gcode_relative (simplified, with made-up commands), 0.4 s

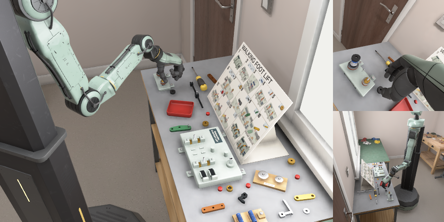R 595 -173 86, 2 -2 -100, 78 -63 3, 31, tips 19 30 149, 31 81 150, 8 80 150, -14 49 79. Base. Camera -578 -664 965, 70 31 -65, 37 -93 -5

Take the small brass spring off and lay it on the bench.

G91 G1 X22.9 Y45.8 Z-1.4 A0.0 B0.0 C0.0 S21.8
M100 (thumb) 0.1 0.9 0.3
M100 (index) -0.2 -1.1 0.0
M100 (middle) 0.0 -0.3 0.0
M100 (ring) 0.0 -1.0 -0.1
